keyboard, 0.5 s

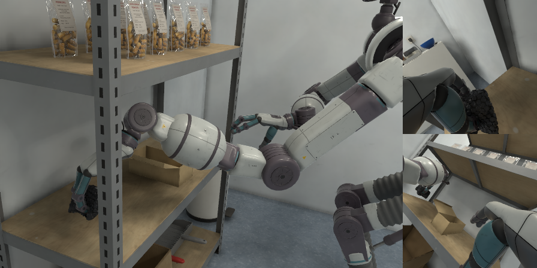R 214 476 1268, -64 77 -6, -77 -64 -7, 119, tips 21 -14 152, 30 130 154, 6 130 154. L -255 501 809, -11 99 -7, 55 12 82, 42, tips 22 -28 153, 30 -87 155, 6 -93 154. Camera 601, 2 34 94, 100 -7 0

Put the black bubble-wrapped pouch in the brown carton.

L> d24 r91 w12 k15 e18 j16 x2 thumb 0 1 0 index 1 -1 0
